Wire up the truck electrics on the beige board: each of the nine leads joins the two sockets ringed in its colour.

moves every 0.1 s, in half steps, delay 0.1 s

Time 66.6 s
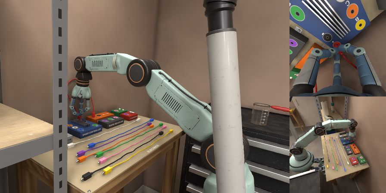C511 R424576486489599507405488530003t500496641i511504644m488504645e500514430

R501492498t500516489i466486472m535485470
R501486498t500515490i470486476m532485474
R500484500t500507496i484494491m517493490
R499490502t500499500i500501500m500501500
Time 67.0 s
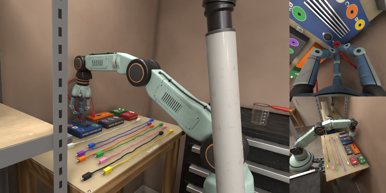C511 R424574485490599507405488530003t500496641i511503644m488503645e501514430

R500496500t500498500i502501500m498501500
R500498500t500498500i502501500m498502500
Rt500498499
hold
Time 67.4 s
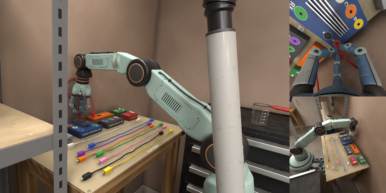C511 R424573485490599507405488530009t500493642i514504645m485505645e500514430

hold
hold
hold
Rt500494504i499503501m501503501
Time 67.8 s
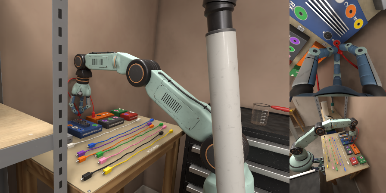C511 R424573486490599507405488530011t500492641i515505645m485506645e500515430

Rt500495506i497502502m503501502
Rm503501501
Rt500501502i500502500m502500500
Rt500505500m500501499
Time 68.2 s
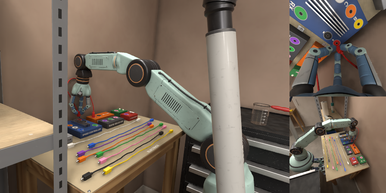C511 R424573486490599507405488530014t500487647i514507647m486507647e500515430

Rt500506499
Rt500505500
Rt500505500
Rt500499500i499499500m501500500
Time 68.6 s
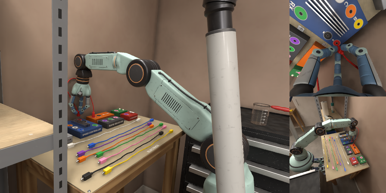C511 R424573486490599507405488530012t500492646i515509646m485508646e500515430

Rt500503497i494496497m507496497
Rt500507494i487493493m513493493
Rt500513492i482490489m518490489
hold
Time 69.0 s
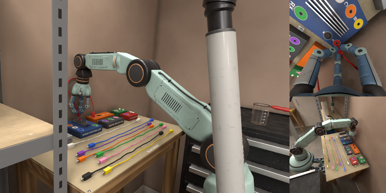C511 R424573486490599507405488530007t500495644i513506645m487506646e500515430

Rt500509495
Rm517492490
hold
hold
R503500500498500506500
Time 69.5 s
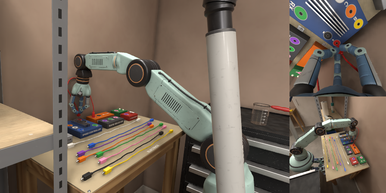C511 R424573486490599507405488530004t500497643i513505645m488506645e500515430

R506500499496500515500
R507498501492500522500
R507498501491500526500
R509500502491500526500i483494491
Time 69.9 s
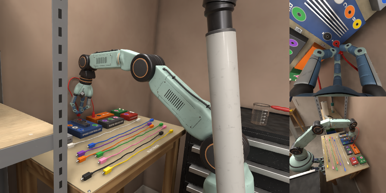C511 R424573485480598504407480530004t500497643i513505645m488506645e505509429

R510498500493500525500
R507498501494500521500
R503500500493500515500
R502500501495500509500
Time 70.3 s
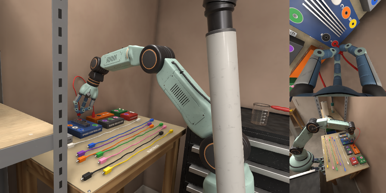C511 R425572485463593498412465532004t500497643i513506645m488506645e512501428

R502500501498500506500
hold
hold
hold
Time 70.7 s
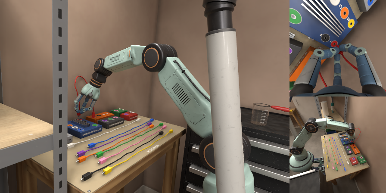C511 R426572485458591496414462533004t500497643i513506645m488506645e514500428

hold
hold
R500506497505498488500t500508496m518493490
R501510496509498476500
R500512497507500482500
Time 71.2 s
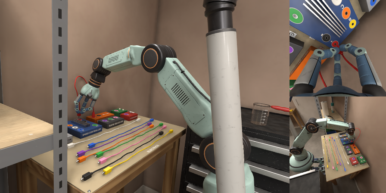C511 R426573485464593498411466531004t500497644i513506645m488506645e513501428

R500510500
R501510498
R501510498
R500508500
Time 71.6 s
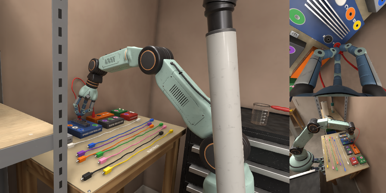C511 R426575485468595500410470531004t500498644i513506645m488506645e511502428

R499510502
R497512500i482494490
R497514500
hold
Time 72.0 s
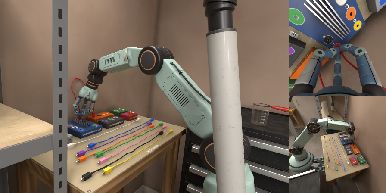C511 R426576485468595501410469531004t500498644i512506645m488506645e510502428

hold
hold
R500506500t500503498i491497496m510496495
R500502500t500499500i499500500m501500500
R500500500t500498500i502501500m498501500
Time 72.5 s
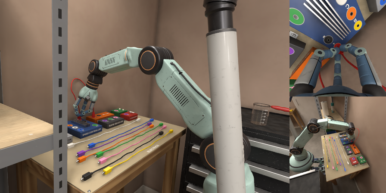C511 R426576485468595501410470531004t500498644i513506645m488506645e510502428

Rt500496500i503502500m497502500
Rt500486501i507505500m493504500
Rt500484502i509506501m491506501
Ri505504501m495504501
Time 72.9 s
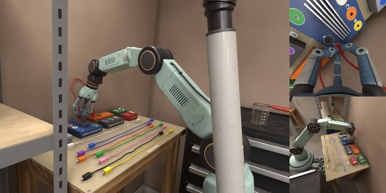C511 R426576485468595500410470531018t500489644i518509645m483509646e510503428

R498500499t500494502i499500501m500500501
R492494501502498494500
R487486503506498487500t500499501
R487484503506500479500
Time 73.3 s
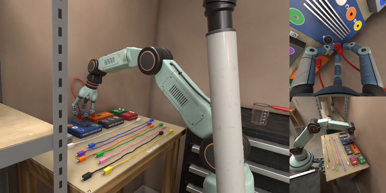C511 R426576485470595501409471530028t500480646i520511646m480511647e509504429

R492484501506500477500t500505500i496498500m505498500
R492488501508500478500i496498500m505498500
R492494501507500482500t500505500i496498500m505498500
R494498501503500490500t500503500i496498500m504498500
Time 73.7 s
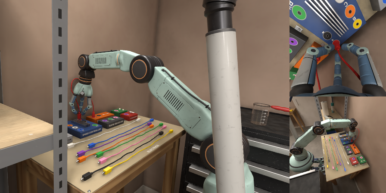C511 R424573486486599506405485529021t500483647i516509647m484509647e502512430

Rt500507497i492495496m509495496
Rt500501500i498499500m502499500
Rt500506497i492496496m508495496
Rt500502502i499500502m500499502
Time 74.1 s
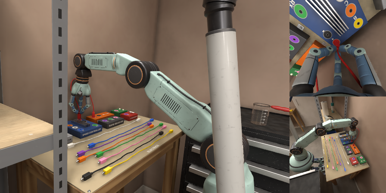C511 R423572486490599507405488529007t500488645i510506645m491506645e500516430

Rt500504499i496497498m505497498
Rt500505498i494496497m506496497
Rt500504498i495497498m506497497
hold
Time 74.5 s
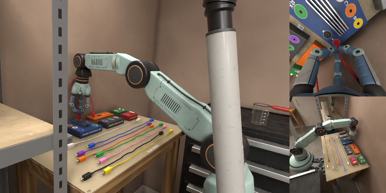C511 R423572486490599507405488529002t500491645i508505645m493504645e500516430

R503502500
R504504498
R504506498t500504498
R501512498
R500518500
